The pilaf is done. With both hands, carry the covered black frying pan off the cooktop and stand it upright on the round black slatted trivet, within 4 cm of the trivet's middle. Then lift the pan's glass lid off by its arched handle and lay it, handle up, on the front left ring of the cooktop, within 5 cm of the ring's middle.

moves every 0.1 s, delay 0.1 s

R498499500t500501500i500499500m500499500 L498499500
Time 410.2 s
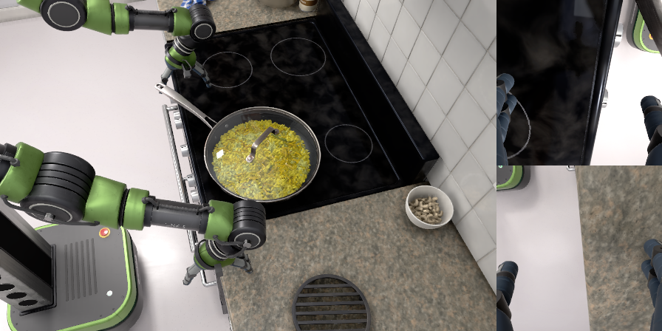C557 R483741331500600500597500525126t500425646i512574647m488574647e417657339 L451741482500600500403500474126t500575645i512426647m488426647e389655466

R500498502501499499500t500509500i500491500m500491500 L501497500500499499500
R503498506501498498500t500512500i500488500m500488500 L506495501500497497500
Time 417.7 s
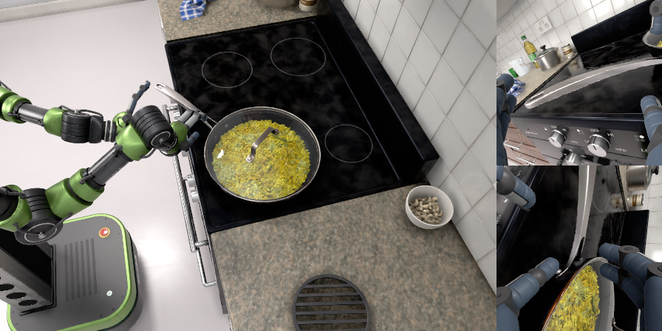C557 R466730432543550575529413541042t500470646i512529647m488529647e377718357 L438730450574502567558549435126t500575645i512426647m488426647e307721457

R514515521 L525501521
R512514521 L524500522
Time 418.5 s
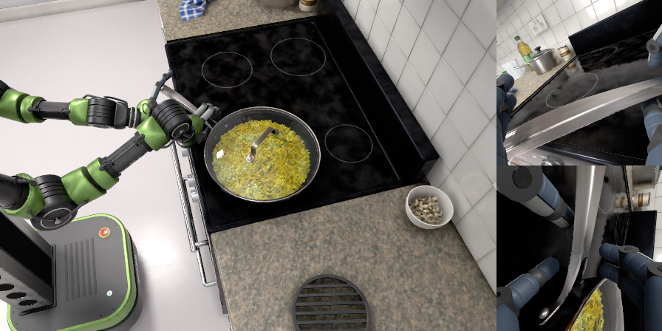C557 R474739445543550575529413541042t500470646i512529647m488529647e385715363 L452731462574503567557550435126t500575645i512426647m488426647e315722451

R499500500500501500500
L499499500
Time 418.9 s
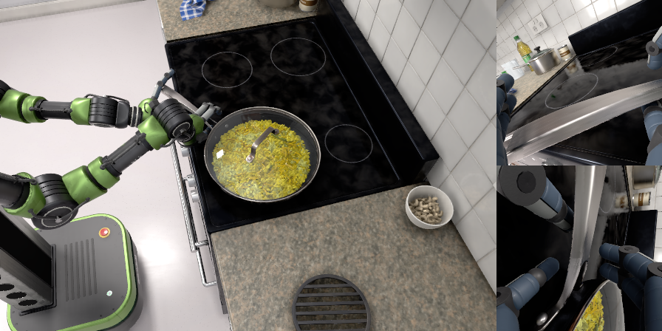C557 R474739446544550575529413541042t500470646i512529647m488529647e385715364 L453731463574503567557550435126t500575645i512426647m488426647e316722451

Rt500505500i500495500m500495500 Lt500492500i500509500m500509500
Lt500488500i500512500m500512500
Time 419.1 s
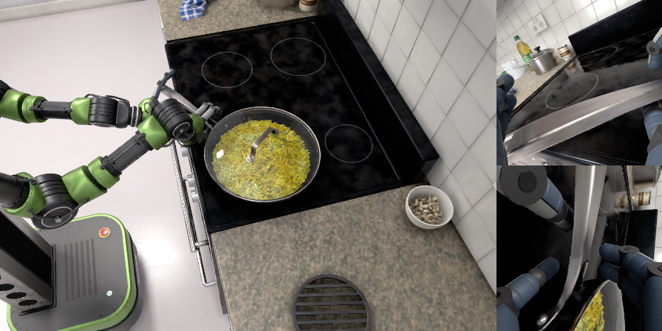C557 R474739446544550575529413541042t500470646i512529647m488529647e385715364 L453731463574503567557550435126t500575646i512426647m488426647e316722451

Rt500505500i500495500m500495500 L499499499t500489500i500511500m500511500
Rt500505500i500495500m500495500 Lt500489500i500511500m500511500
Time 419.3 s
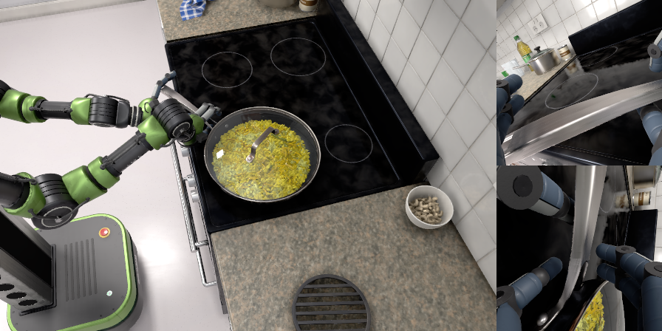C557 R474739446544550575529413541034t500474646i512525647m488525647e385715364 L453731463574503567557550435113t500566646i512436647m488436647e316722451

Rt500505500i500495500m500495500 Lt500498500i500501500m500501500
Rt500505500i500495500m500495500 Lt500489501i500508501m500508501
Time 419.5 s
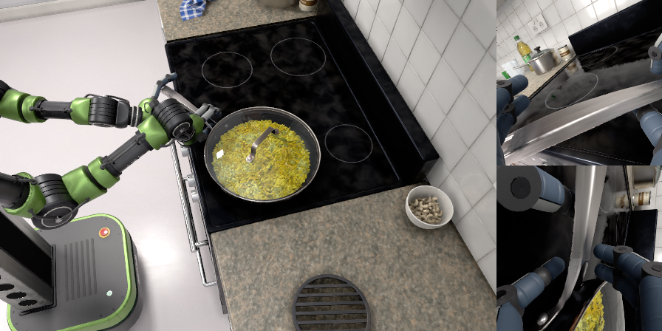C557 R474739446544550575529413541029t500477646i512522647m488522647e385715364 L453731463574503567557550435102t500560646i512441647m488441647e316722451

Rt500505500i500495500m500495500 Lt500496500i500504500m500504500
Rt500505500i500495500m500495500 Li500503499m500503499
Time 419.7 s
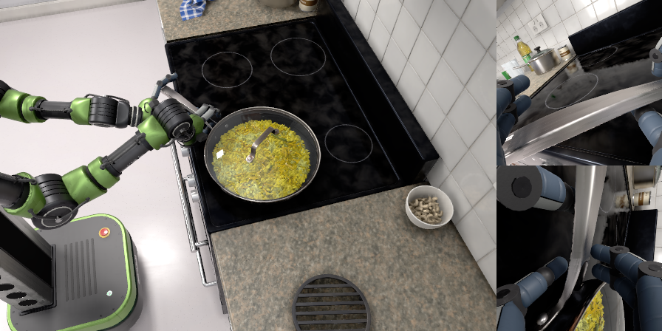C557 R474739446544550575529413541023t500480646i512519647m488519647e385715364 L453731463574503567557550435096t500556646i512443647m488443647e316722451

Rt500505500i500495500m500495500 Lt500498500i500501500m500501500
Rt500505500i500495500m500495500 Lt500486500i500510501m500510501
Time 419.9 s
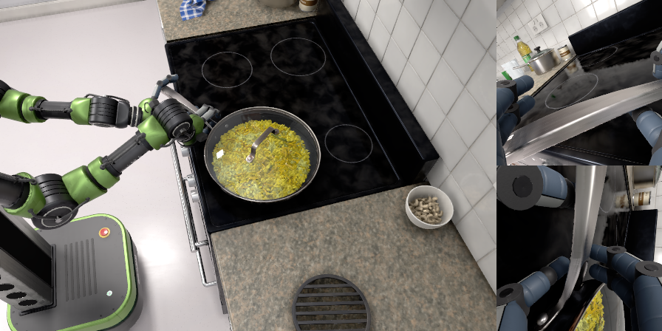C557 R474739446544550575529413541017t500483646i512517647m488517647e385715364 L453731463574503567557550435093t500555646i512445647m488445647e316722451

Rt500505500i500495500m500495500 Lt500497500i500503500m500503500
Rt500505500i500495500m500495500 Lt500490500i500510500m500510500
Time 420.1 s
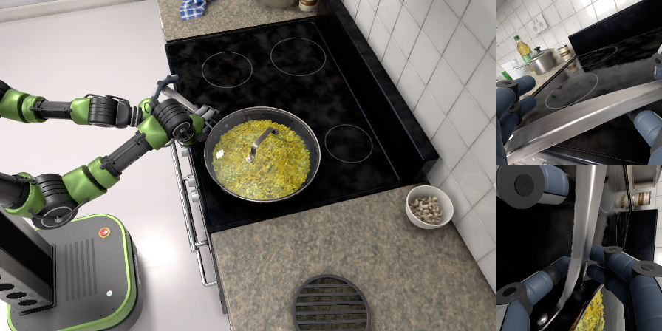C557 R474739446544550575529413541011t500486646i512514647m488514647e385715364 L453731463574503567557550435082t500548646i512450648m488450648e316722451

Rt500505500i500495500m500495500 Lt500508499i500495499m500495499
Rt500505500i500495500m500495500
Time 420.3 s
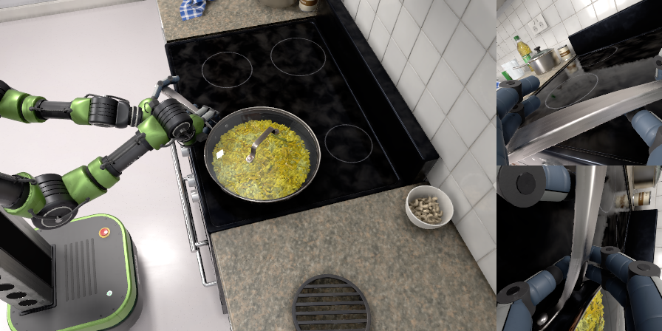C557 R474739446544550575529413541005t500489646i512511647m488511647e385715364 L453731463574503567557550435077t500546646i512453647m488453647e316722451

Rt500505500i500495500m500495500
Rt500501500i500499500m500499500
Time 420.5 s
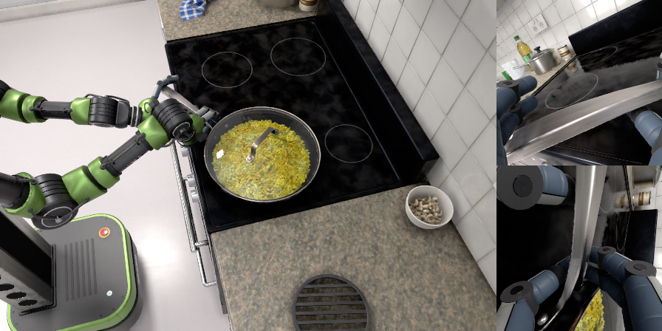C557 R474739446544550575529413541000t500492646i512508647m488508647e385715364 L453731463574503567557550435089t500553646i512448647m488448647e316722451

Rt500507497i500494498m500494498 L499499500499500498500i500499500m500499500
Rt500516492i500488494m500488494 L499499499496500497500
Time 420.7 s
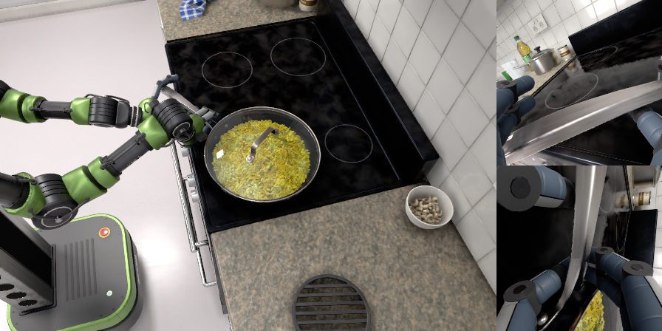C557 R474739446544550575529413541000t500493645i512507647m488507647e385715364 L453731463574503567557550435092t500555645i512446647m488446647e316722451

R499498499t500523486i500481490m500481490 L499499499494500495500
R500494499t500520488i500484492m500484492 L499499499493500494500
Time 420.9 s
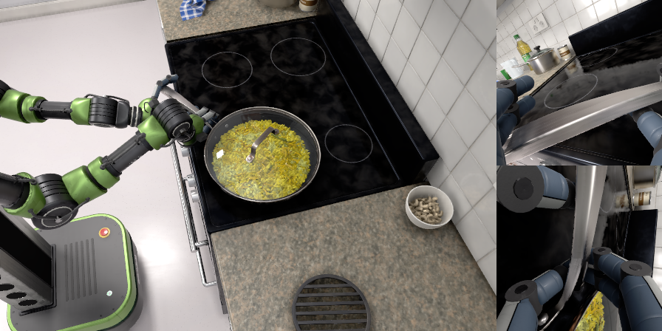C557 R474739446544550575529414541000t500497644i512504645m488503645e385715364 L453731463574503567558547433092t500555645i512446647m488446647e315722451

R500490499t500520487i500483491m500484491 L499498500492499492500
R500487499 L499497500491499491500
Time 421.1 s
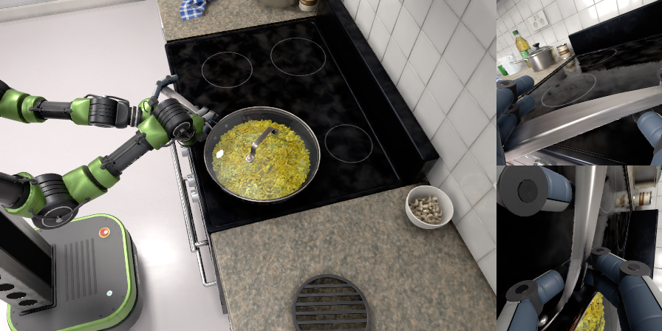C557 R474739446543550575530414541000t500498643i512502645m488502645e385715364 L453731463574503567560542432092t500555645i512446647m488446647e315722451

R500484499t500521487 L499495499490499491500
R499481498 L500493498490500490500t500498500m500502500
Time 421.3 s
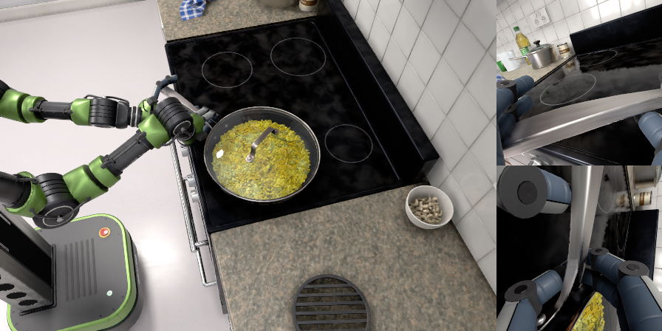C557 R474739446543551574530414541000t500496644i512501644m488501644e385715364 L452731463574503567561538431095t500557645i512446647m488444646e315722451

R499478498 L499490499489500489500
R499475499i500487492 L499485501489500488500t500497501m500504501
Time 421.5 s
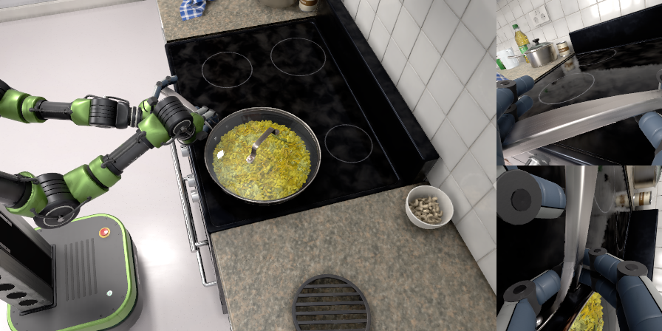C557 R474738446543551574531414541000t500494645i512499644m488499644e385715364 L453731462574504567561538430095t500557645i512446647m488443646e315722451

R499471500t500525485m500488493 L498481503489500487500t500497501m500504501
R499468501i500489493 L497476504t500496501m500505501
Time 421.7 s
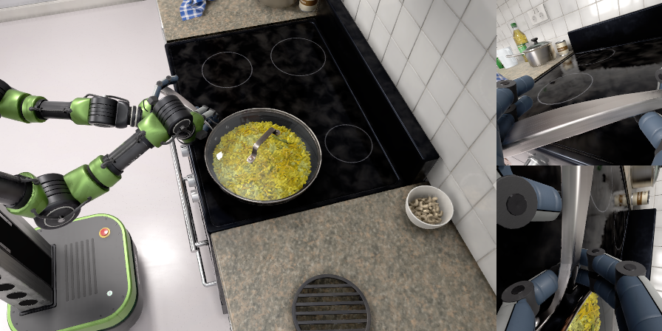C557 R475736445543551575530414541000t500492646i512497643m488497643e385715364 L453730462574507567561537429095t500557645i512446647m488443646e315722451

R499464501 L498470506t500497501m500504501
R498456499 L498467506t500494500i500504500m500506501
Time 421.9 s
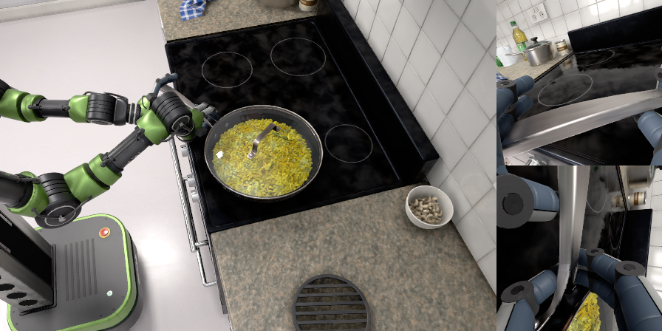C557 R474732445544550575530414540000t500491646i512497643m488497642e386714364 L453726461574507567561536429095t500556646i512446647m488443646e315722451

R498456498 L498468505t500489500i500508500m500510501
R498459498i500491494 L498471505t500484500i500511500m500514501
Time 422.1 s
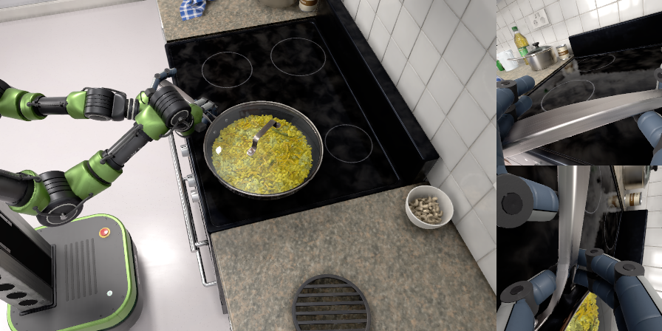C557 R474727445544550575530413540000t500490646i512496642m488496642e387714365 L453721461575506566560537429093t500556646i512448647m488443646e315722451

R497469498 L497480506t500488501i500506501m500512502
L497488505t500489500i500503500m500511501
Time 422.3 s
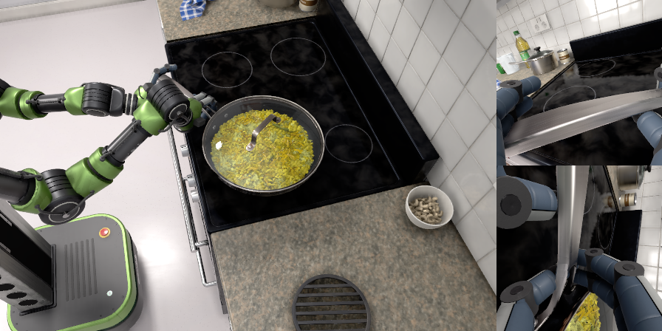C557 R474722445544550575530413540000t500490646i512496642m488496642e388713366 L453717461575505566560537429088t500554645i512454647m488444645e316722451

L498494505t500491500m500510501
Lt500492500i500498499m500509501
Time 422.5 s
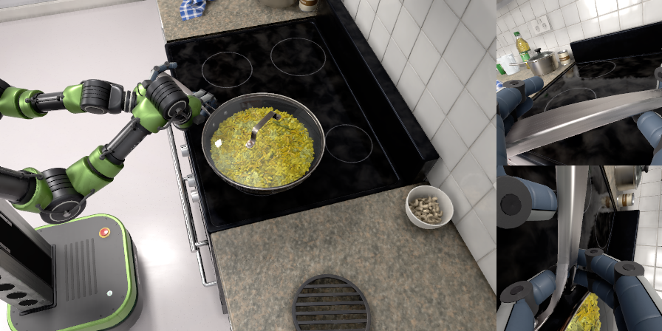C557 R474720445544549575530413540000t500490646i512496642m488496642e389712366 L453715462575505566560536429088t500555645i512456647m488444645e316722451

Lt500494501i500497500m500508502
Li500496500m500507502
